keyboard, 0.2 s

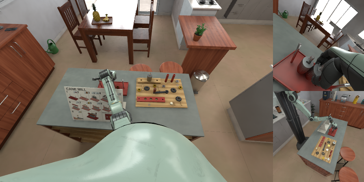R -228 803 637, 0 100 -1, 2 1 100, 39, tips 21 26 149, 31 84 150, 9 84 150, -14 52 67. Base. Head 11 56. Camera 910, 0 83 56, 100 0 0

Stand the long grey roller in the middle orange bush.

> f2 x15
